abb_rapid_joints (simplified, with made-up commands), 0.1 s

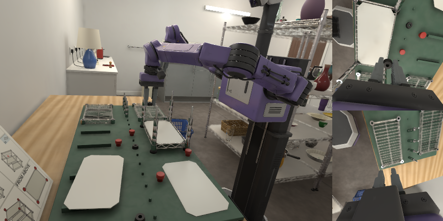R joints 116 72 93 117 -33 -128 0, 443 -296 263, 21 0 -98, 98 3 21, 20. L joints 110 13 75 70 -36 -105 -1, 566 29 164, 1 0 -100, 100 2 1, 23. Torso joints 673. Base. Camera 728 832 407, -27 -91 -32, -96 25 10
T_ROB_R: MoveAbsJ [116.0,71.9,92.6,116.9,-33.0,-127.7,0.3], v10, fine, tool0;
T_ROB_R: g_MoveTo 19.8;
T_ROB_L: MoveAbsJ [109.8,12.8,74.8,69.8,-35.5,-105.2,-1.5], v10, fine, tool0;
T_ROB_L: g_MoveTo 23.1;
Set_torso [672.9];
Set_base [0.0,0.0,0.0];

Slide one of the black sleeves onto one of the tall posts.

T_ROB_R: MoveAbsJ [116.1,71.9,92.6,116.9,-32.9,-127.7,0.3], v10, fine, tool0;
T_ROB_L: MoveAbsJ [115.3,10.8,76.0,75.5,-29.9,-107.1,6.6], v300, fine, tool0;
T_ROB_L: g_MoveTo 0.0;
